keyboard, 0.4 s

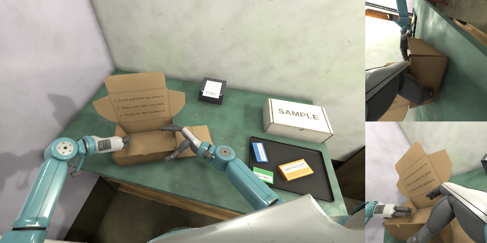R -68 541 326, -97 22 -13, -16 -14 98, 96, tips 15 -20 118, 21 104 125, 4 107 124. L -254 585 353, -5 77 64, -99 4 -13, 15, tips 15 -34 123, 20 -65 124, 4 -63 124. Base. Head -15 52. Camera 615, 0 79 62, 100 0 0

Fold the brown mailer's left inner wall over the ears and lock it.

R> r1 s1 i1 l1 thumb 0 5 2 index 0 -5 1 middle 0 -4 1 L> a4 r1 s2 i1 e1 l1 x15 thumb 1 -2 0 index 0 1 0 middle 0 3 -1
